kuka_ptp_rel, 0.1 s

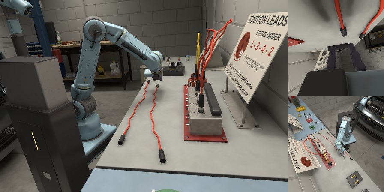R joints 85 17 38 118 37 43 71, 427 -296 69, 66 14 -74, -20 98 0, 29. Torso joints 300. Base. Camera -602 -761 409, 81 46 -37, 46 -88 -9

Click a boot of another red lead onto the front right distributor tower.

PTP_REL {A1 -0.18, A2 1.82, A3 1.20, A4 0.51, A5 0.27, A6 -1.79, A7 -1.02}
